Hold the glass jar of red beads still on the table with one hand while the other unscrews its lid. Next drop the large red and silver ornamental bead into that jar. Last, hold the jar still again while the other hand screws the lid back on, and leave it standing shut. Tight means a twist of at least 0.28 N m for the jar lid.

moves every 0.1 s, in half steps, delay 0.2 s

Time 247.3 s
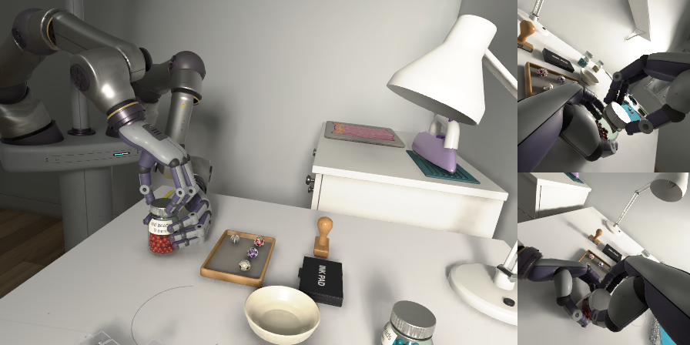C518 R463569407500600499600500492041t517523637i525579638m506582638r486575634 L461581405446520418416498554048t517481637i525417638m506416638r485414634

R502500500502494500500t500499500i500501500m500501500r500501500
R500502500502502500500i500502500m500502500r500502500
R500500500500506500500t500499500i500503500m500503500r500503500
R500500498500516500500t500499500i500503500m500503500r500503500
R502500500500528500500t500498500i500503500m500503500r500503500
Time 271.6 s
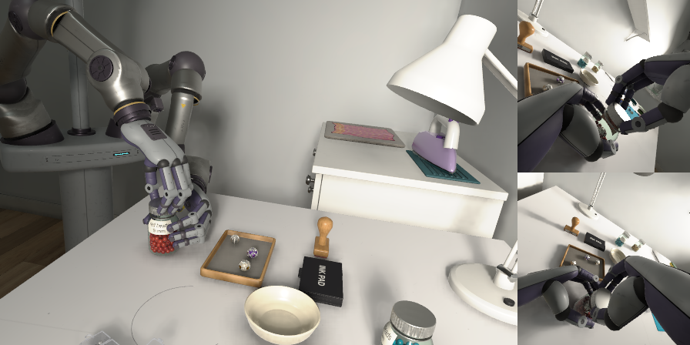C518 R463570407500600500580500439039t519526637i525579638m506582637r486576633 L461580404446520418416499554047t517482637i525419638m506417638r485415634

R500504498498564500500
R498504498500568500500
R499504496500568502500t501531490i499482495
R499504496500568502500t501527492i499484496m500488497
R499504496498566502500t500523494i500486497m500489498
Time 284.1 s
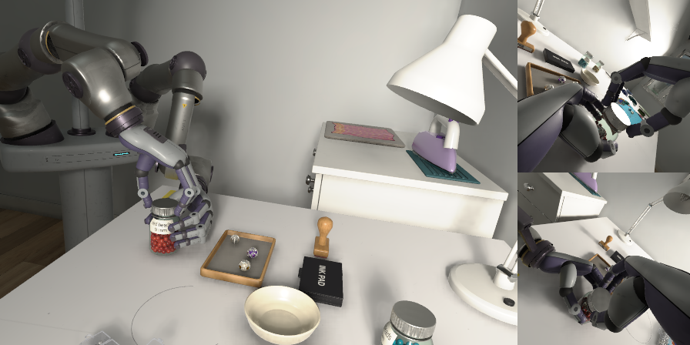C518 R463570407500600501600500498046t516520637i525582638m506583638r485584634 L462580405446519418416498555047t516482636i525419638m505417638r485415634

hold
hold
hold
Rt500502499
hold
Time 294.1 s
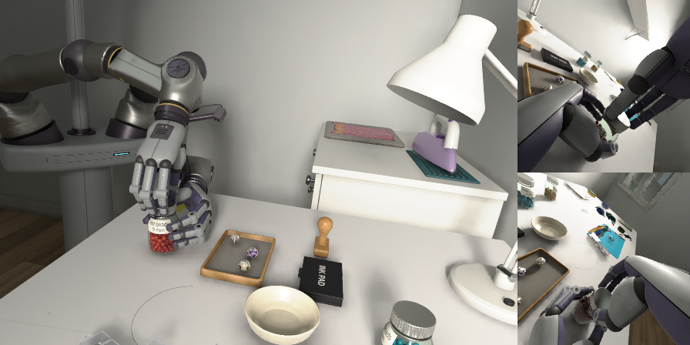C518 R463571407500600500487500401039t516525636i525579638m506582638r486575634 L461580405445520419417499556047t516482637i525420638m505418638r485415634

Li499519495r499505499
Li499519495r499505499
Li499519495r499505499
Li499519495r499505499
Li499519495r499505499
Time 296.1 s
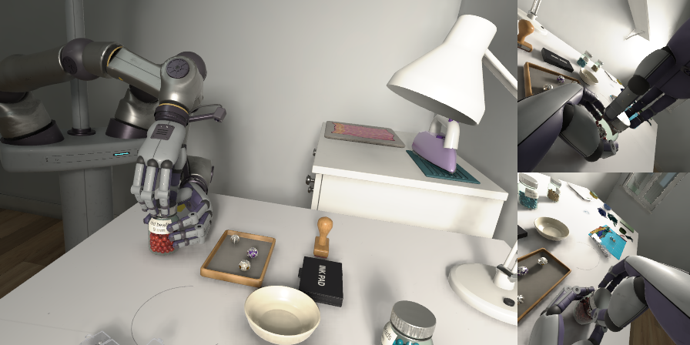C518 R463571407500600500488500401041t516524637i525579638m506582638r486575634 L461581405445520419417499556047t517482637i525420638m506418638r485415634

Rt501499500i500502500m500502500r500502500 Li499520495r499505499
R500498502500502502500t500499500i500501500m500502500r500503500 Lt502463490i499520495r499505499
Rt500498500i500502500m500503500r500504500 Li499520495r499505499
Rt500490500i501509500m500508500r499513500 Li499520495r499505500
R500500500t500488500i501514500m500510500r499514500 Lt501463490i499520495r499505500
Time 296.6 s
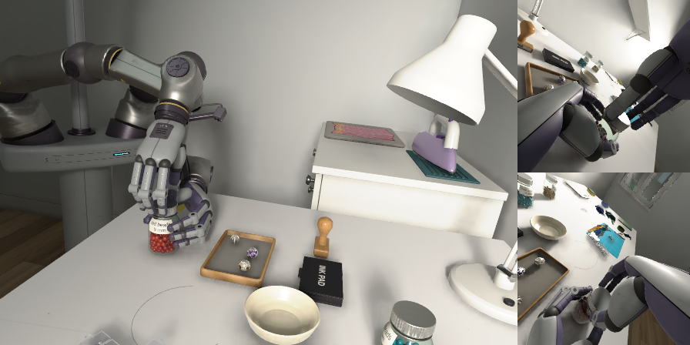C518 R463570407499600500486500401047t517521637i525583638m505585638r486578634 L462581405446520418416499555047t518482637i525419638m505418638r485416633

Rt500491500i501509500m500507500r499512500 Li499520495r499505499
Ri500502500m500502500 Li499520495r499505499
Li499520495r499506499
Li499520495r499505499
Li499520495r499505499
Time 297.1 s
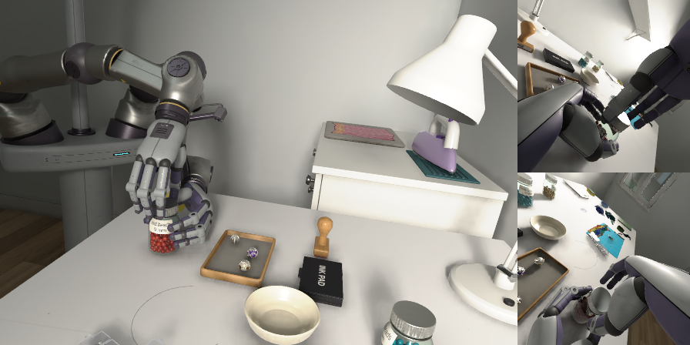C518 R463570407499600500486500401067t517510637i526593638m505593638r484593634 L462581405446520418416498555047t518482637i525419638m506418638r485416634

Lt500465491i499519495m500513496r499505499
R500498500 Lt500483497i500509498m500506498r500502500
Lt500501500i500499500m500499500r500499500
hold
Lt500501500i500498500m500498500r500498500
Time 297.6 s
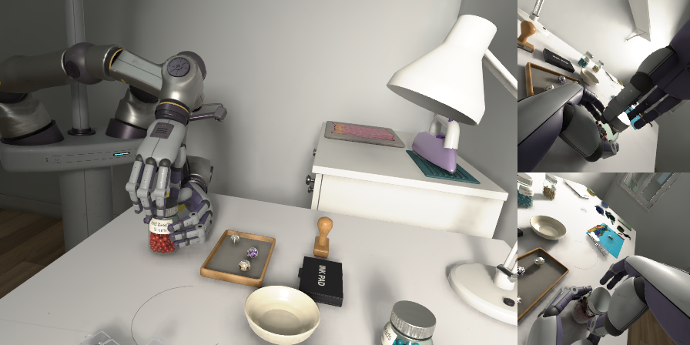C518 R463570407499600500486500401067t517510637i526593638m506593638r484593634 L462581405446520418416498555050t518484637i525418638m505417638r485415634

Lt500501500i500498500m500498500r500498500
Lt500502500i500497500m500497500r500496500
L500498500t499507500i501491500m500492500r499491500
Lt499511500i501487500m500487500r499487500
Lt499508500i501489500m500490500r499491500
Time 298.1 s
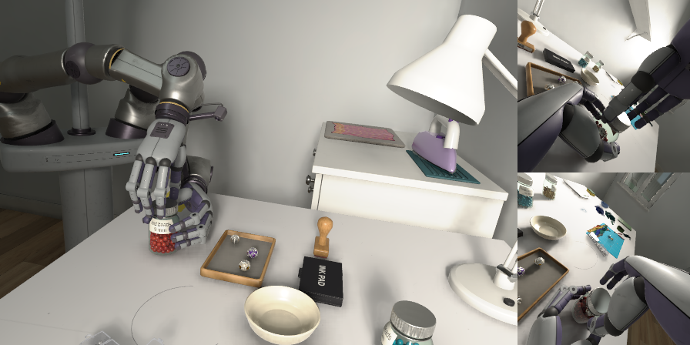C518 R463570407499600500486500401067t517510637i526593638m506593638r484593634 L462581405446520418416498555062t517490637i526411638m505411638r485408634

Lm500494500r500497500
hold
Lt500499500
R500492500 Lt500499500
R498482500
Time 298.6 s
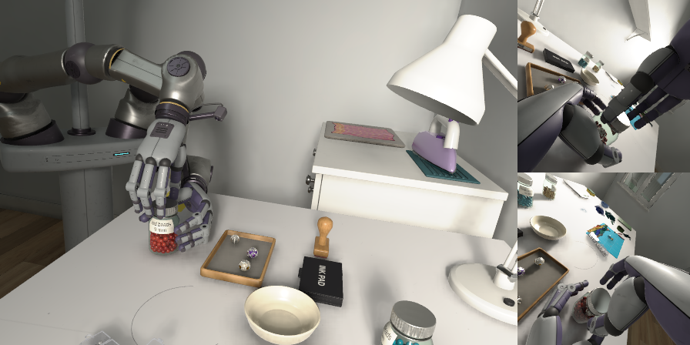C518 R463570407499600500486500401067t517510637i526593638m506593638r484593634 L462581405446520418416498555076t517495637i527403638m505402638r484402634

R496468499500498500500 L500498500
R491458496500492500500
R485454493500484500500
R480452490500478500500 L500498500
R473454491500476500500 L505494507
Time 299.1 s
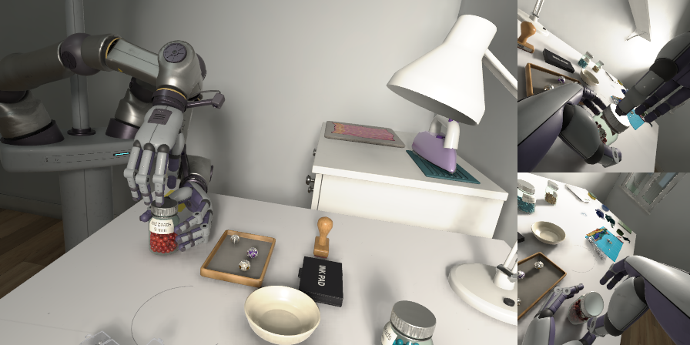C518 R460560406499600500494500400067t517510637i526593638m505593638r484593634 L462580405446520418416498555076t517495637i527403638m505402638r484402634

R466456489500476500500 L513488519
R462462486500476498500 L524476533
R460470484502478498500 L531464549
R466476487502484500500 L537460559
R473484491500488500500 L539462561
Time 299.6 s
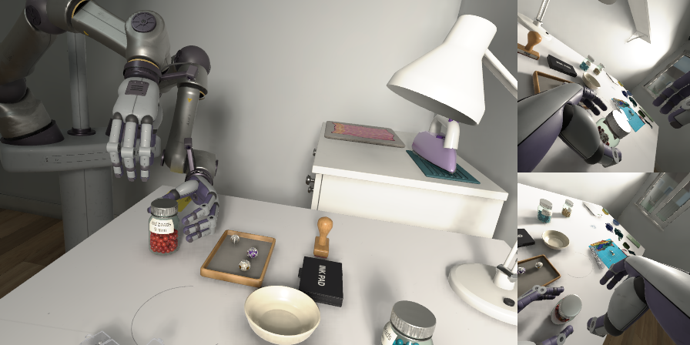C518 R452550403500600500514500401067t517510637i526593638m505593638r484593634 L466575412446520418416498554076t517495637i527403638m505402638r484402634

R483490494500492500500 L532470551
L523480535
L514490519
L505496507
hold
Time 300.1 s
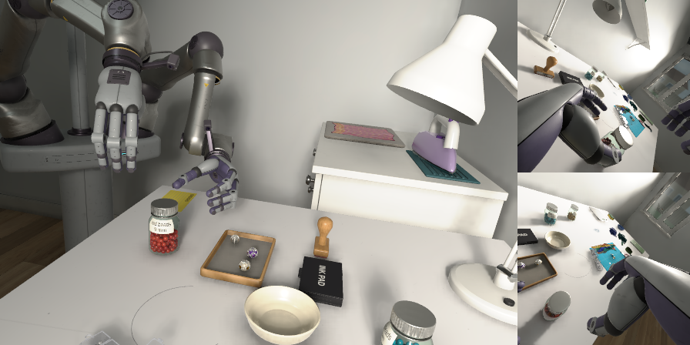C518 R448548402500600500520500402067t517510637i526593638m505593638r484593634 L474568424446520418416498554076t517495637i527403638m506402638r484402634

hold
hold
hold
hold
hold
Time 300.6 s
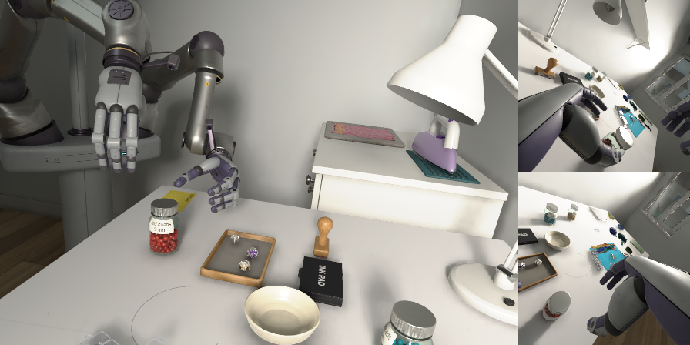C518 R448548402500600500520500402067t517510637i526593638m505593638r484593634 L474568424446520418416498555076t517495637i527403638m505402638r484402634

hold
hold
hold
hold
hold
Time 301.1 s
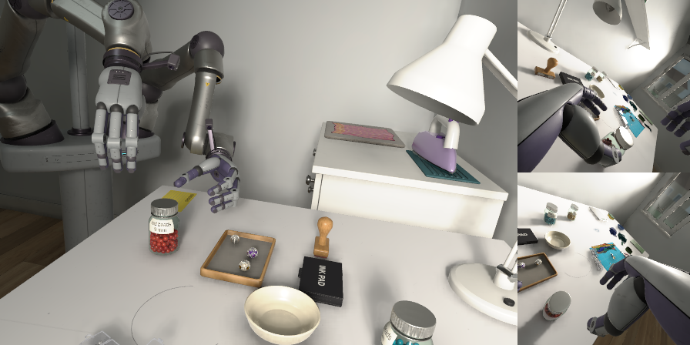C518 R448548402500600500520500402067t517510637i526593638m506593638r484593634 L474568424446520418416498555076t517495637i527403638m506402638r484402634

hold
hold
hold
hold
hold
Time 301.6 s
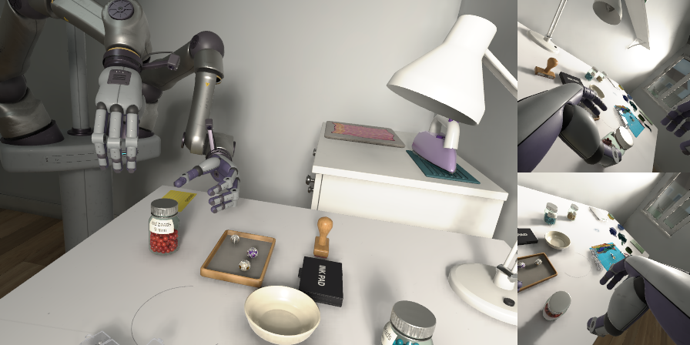C518 R448548402500600500520500402067t517510637i526593638m506593638r484593634 L474568424446520418416498555076t517495637i527403638m505402638r484402634

done
